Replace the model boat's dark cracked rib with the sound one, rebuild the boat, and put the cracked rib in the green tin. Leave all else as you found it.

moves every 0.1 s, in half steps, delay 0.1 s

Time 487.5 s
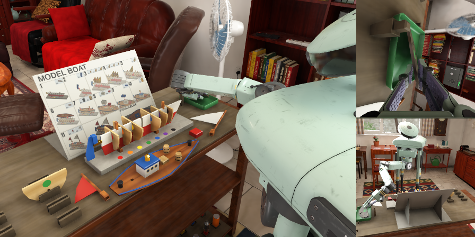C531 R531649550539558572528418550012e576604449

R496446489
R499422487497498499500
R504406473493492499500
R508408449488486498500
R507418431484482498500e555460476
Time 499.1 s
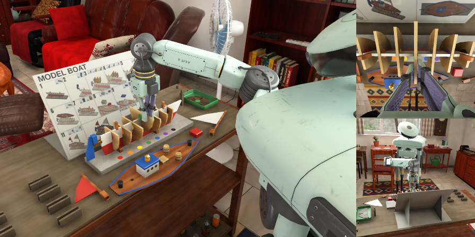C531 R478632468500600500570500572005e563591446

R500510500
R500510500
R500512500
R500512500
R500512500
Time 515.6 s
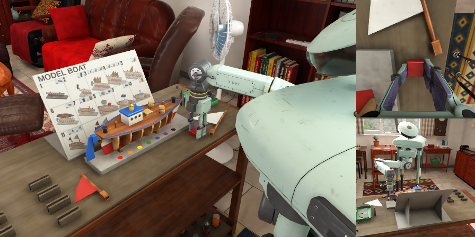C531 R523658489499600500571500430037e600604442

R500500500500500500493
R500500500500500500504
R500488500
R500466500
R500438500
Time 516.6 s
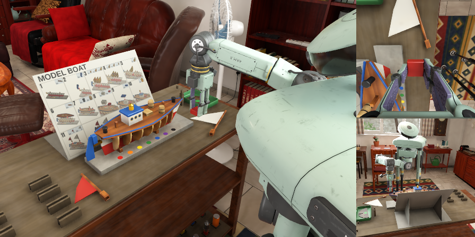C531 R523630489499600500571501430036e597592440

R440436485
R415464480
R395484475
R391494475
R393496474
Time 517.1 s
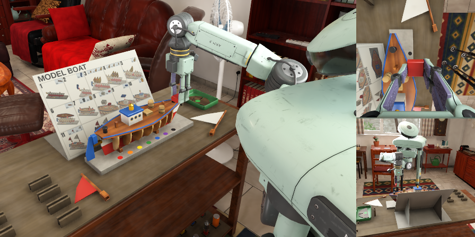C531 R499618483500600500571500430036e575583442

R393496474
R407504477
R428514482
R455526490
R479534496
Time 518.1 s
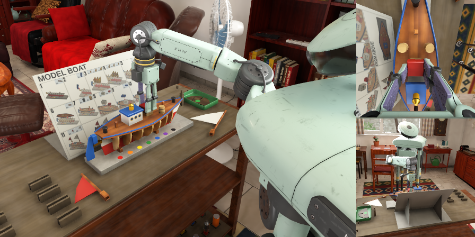C531 R477624478499600500571500430036e558586444

R500500500
hold
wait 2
R500502500500498500500
R501506502
R503510501498498501500
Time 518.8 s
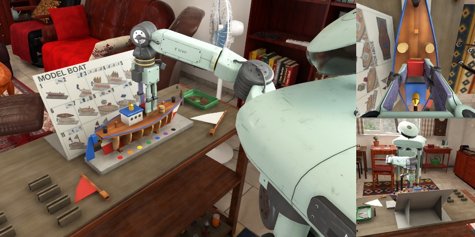C531 R477625478499600500572500430036e558586444

R502512499
R500510500
R498510501
R500510500
R500510500
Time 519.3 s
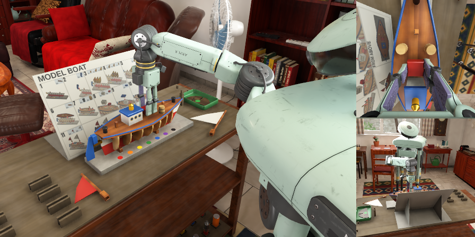C531 R477628478499600499572500431036e559588444

R500510500
R500510500
R500508500
hold
hold
R500502500500500500500
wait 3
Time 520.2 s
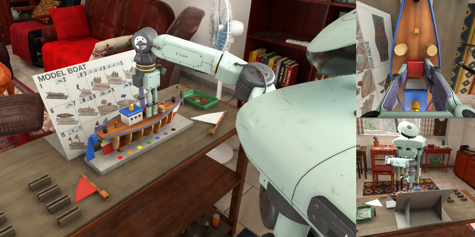C531 R477629478499600500572500431036e559588445

R500500500
hold
hold
hold
R500500500500500500510
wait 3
R500496500
R500478500
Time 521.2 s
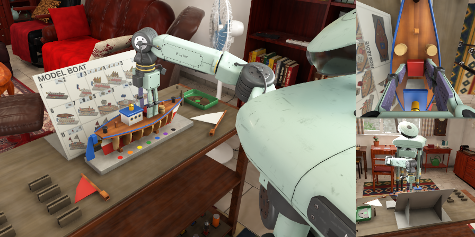C531 R477629478499600500572500431047e559588445

R504460500
R520450507500496500500
R543452517502494499478
R573470527501488497500
R597486532503484497500
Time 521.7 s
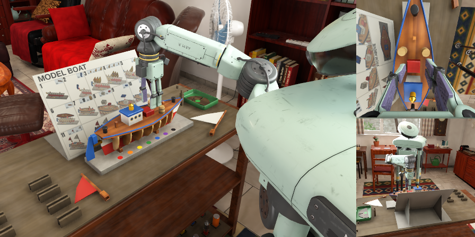C531 R483618480499600500574501433042e564583443

R607494537503484497500
R609494536503484497500
R607496537503482497500
R606496537503482497500
R607496537503482497500
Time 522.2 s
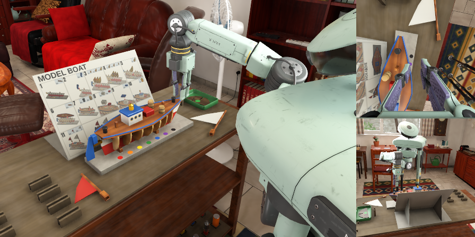C531 R509617489501600503583501445025e581583441

R607494537503484497500
R605494535501484497500
R598496534501484497500e549512487
R575498526503488497500
R547498516503492497500
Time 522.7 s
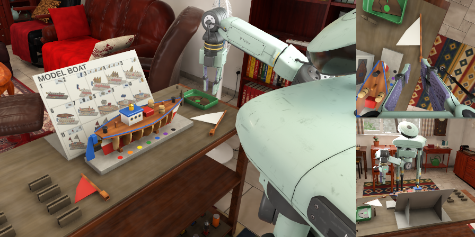C531 R537616498502600506591500459025e598584437

R520498507
hold
hold
hold
hold
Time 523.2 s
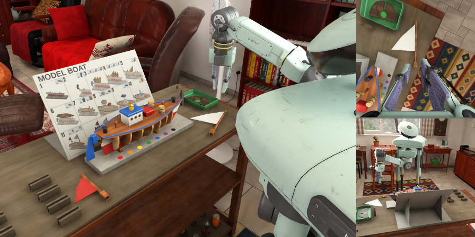C531 R544615501503600507592499462025e601585435

R500502500
R500508500e500510500
R502520499e500522500
R500534500e500536500
R500546500e502542499
R500554500e504548500
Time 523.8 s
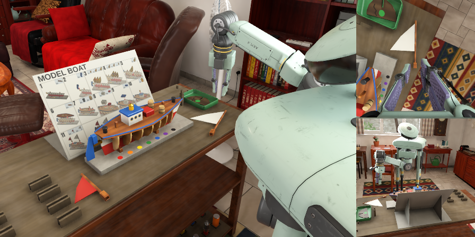C531 R544621500503600507592499462025e601592435

R500550500e503546501
R500544500e500542500
R500544500e500542500
R500540500e500542500
R500538500e498540501
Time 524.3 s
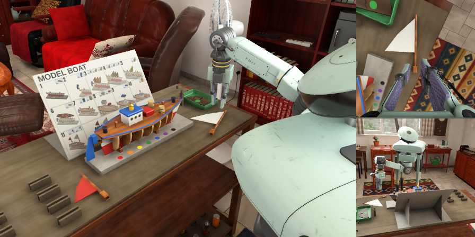C531 R544633500504600507592499462025e601601435

R500540500e500540500
R500542500e500542500
R501540502e500540500
R500538500e500540500
R500538500e500540500
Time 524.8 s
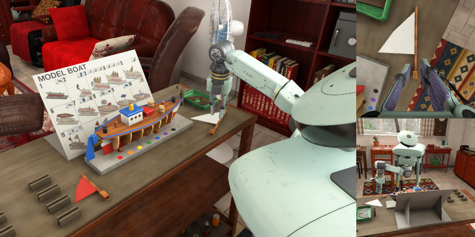C531 R544644501503600507592499462025e601612436

R500534500e497538499
R500522500e496530500
R500510500e496514500
hold
hold
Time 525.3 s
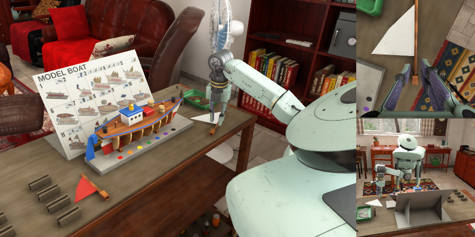C531 R544651501504600507592499462025e601620435

hold
hold
R499518498488502507500
R499534498478502511500
R500540500482502509500
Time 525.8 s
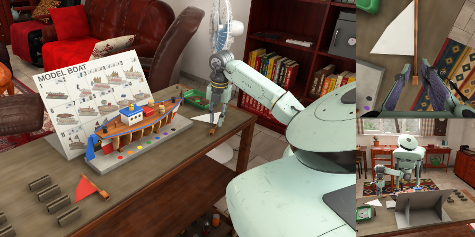C531 R544654500499600499592500461025e600623437

R497532499491500504500
R500518500496500501500
R498506501500500500476
hold
hold
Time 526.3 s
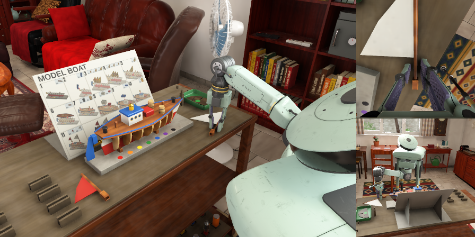C531 R543658500498600495592500461019e600626438

hold
hold
hold
hold
hold
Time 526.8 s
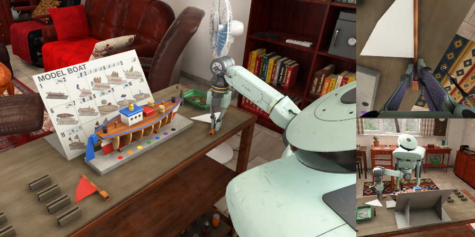C531 R543659500498600495592500461007e600626438

R500496500
R500478500507500497500
R501452502517500493500
R503426503533500487500
R501412504548500481500
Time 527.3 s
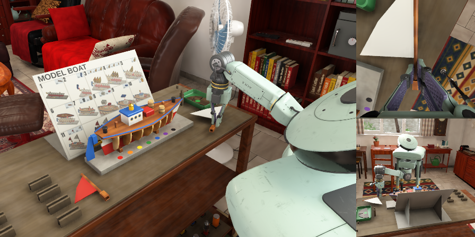C531 R543652501501600504592501461007e600623437

R496406501555494480500
R488410498553486483500e517460467
R475424493549474487500e526490479
R465436488545464493500e533506485
R459446484540456497500e533528497
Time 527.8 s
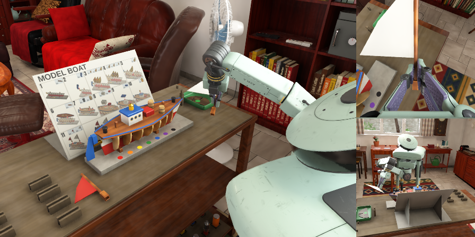C531 R539627500509584554598503478007e607611427

R455450484538452498500e535536501
R455456484536452498500e535530495
R450456483537454500500e534528493
R442462485538454504500
R431468485539456510500
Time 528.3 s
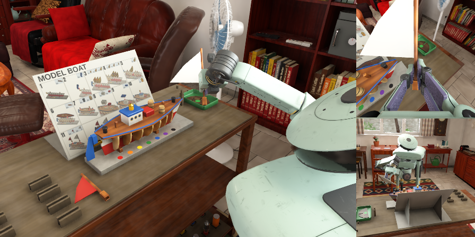C531 R525615495480560578597502523007e615619426

R422476488539458517500
R414480489541458522500
R411484488539458523500
R410486486540458525500
R416488489538462524500
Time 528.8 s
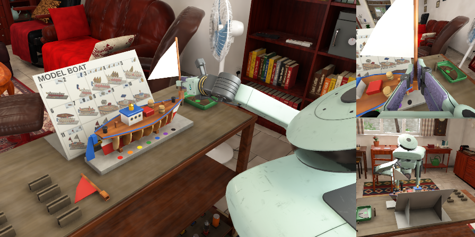C531 R505609492446527579583503556007e618633430

R429498490532468520500
R454514493520480511500
R478526498509490507500
R494520500
hold
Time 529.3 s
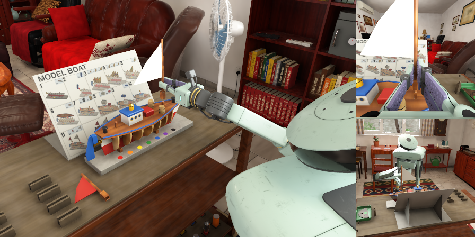C531 R492611490429504570570500571007e615652436

hold
hold
hold
R500502500500496500500
R503506501500492500500
R505508502500492500500
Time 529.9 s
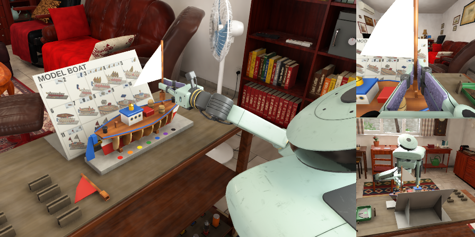C531 R492612490428504569569500572007e615653436

R503510501
R500510500
R500510500
R500510500
R500512500
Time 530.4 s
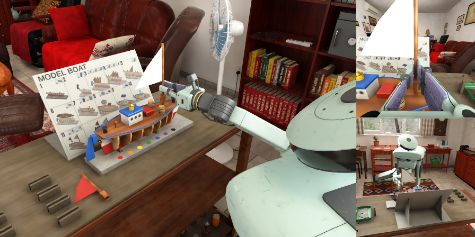C531 R493614490425504567567500575007e616656435

R500512500
R500510500
R500510500
R500512500
R500512500
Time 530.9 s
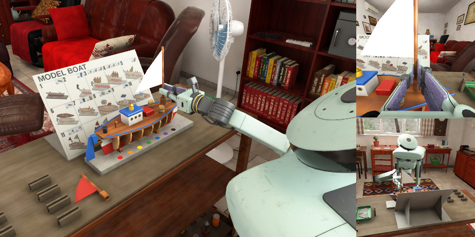C531 R493618490426504567567500575007e617659434

R500510500
R500508500
R500510500e501500497
R500508500
hold
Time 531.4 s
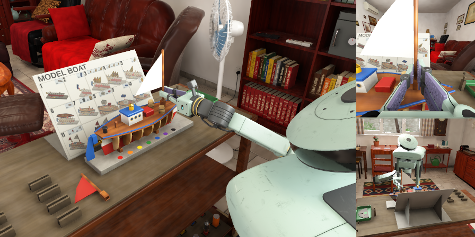C531 R493620490426503567567500574007e617660434

hold
R498502501
hold
R500502500500500500500
hold
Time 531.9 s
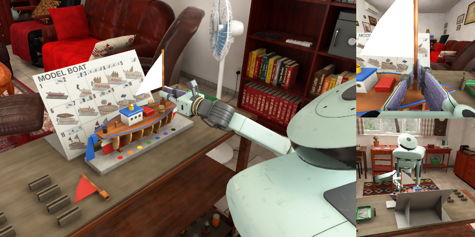C531 R493620490426503567567500575007e617660434

hold
hold
R498502501499500498517
hold
hold
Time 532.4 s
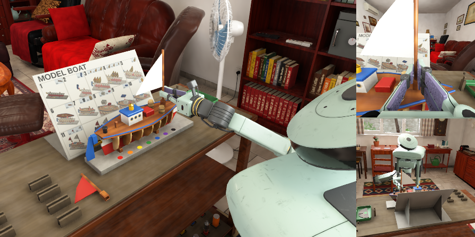C531 R493620490426504567567500574011e617660434

hold
hold
hold
R508498493
R524496480
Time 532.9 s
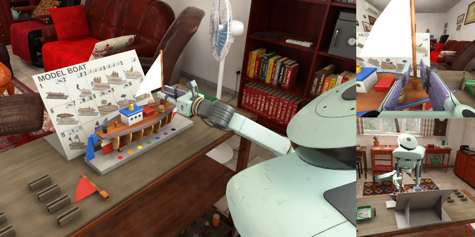C531 R493620489426504567567500575024e617660434

R536494466
R538494455497500497500
R522496442490500491500e532456477
R491500430482502481500
R466504417476502473500
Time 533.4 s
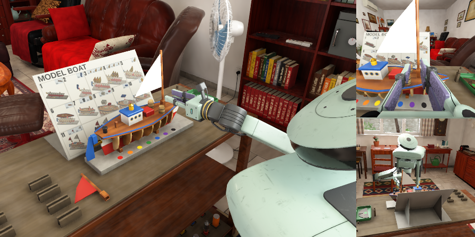C531 R499619476427513567567501574024e624652428

R455506408473502470500
R452508407470502469500
R451508405469502467500
R449510406470502469500
R446514409470502469500e391426529
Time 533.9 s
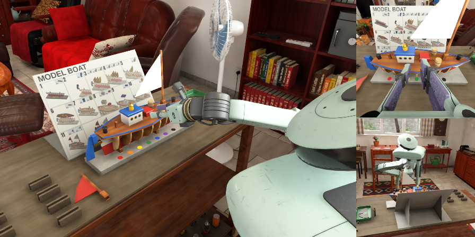C531 R488621453436547561569500573024e613626431

R441518412471502471500e363468551
R435524414471500471500e348488550
R432530417474500472500e358478527
R432532422476500473500e375468505
R433532424477500475500e372488502
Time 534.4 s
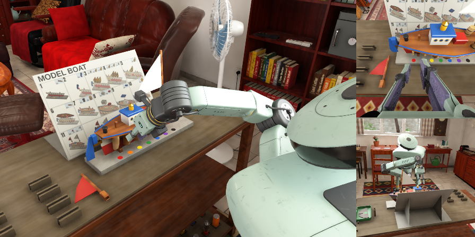C531 R469628428455578544570500572024e572612440

R432532426476500477500e372500498
R431538424475500476500
R435540429474500474500
R448550441471498471500
R465564460466498469500
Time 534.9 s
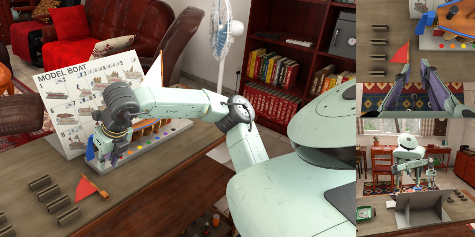C531 R452638409477595522570500572024e541611436

R483568479468500470500
R494556490475500476500e468528502
R501534497486500486500
R502514499493500494500
hold
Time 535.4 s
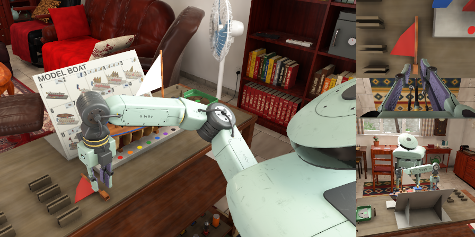C531 R450651406496600504570500572024e532617436

R500500500
hold
hold
R500516500493502492500
R500532500486504486500
R498538501487502488500
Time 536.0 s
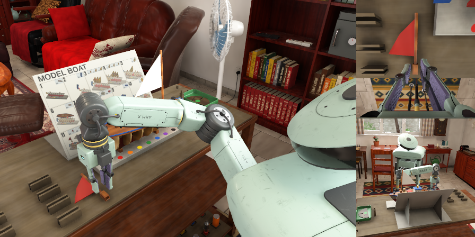C531 R450653406499600500571501571024e532618436

R500530500493502494500
R500516500
R500508500499500498488
hold
hold
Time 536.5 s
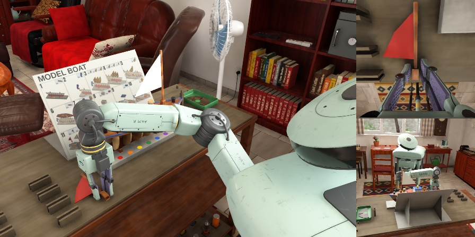C531 R450658406504600495571501570024e530622437

hold
hold
hold
hold
hold
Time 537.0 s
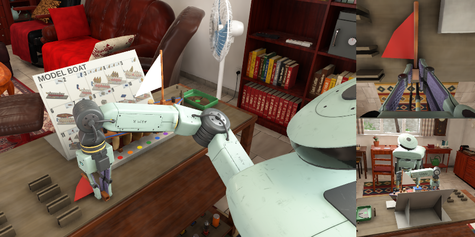C531 R450658406504600495571501570015e530622437

R500496500501500502500
R500476500507500506500
R499454503514500514500
R500432506526500526500
R501418513536500535500
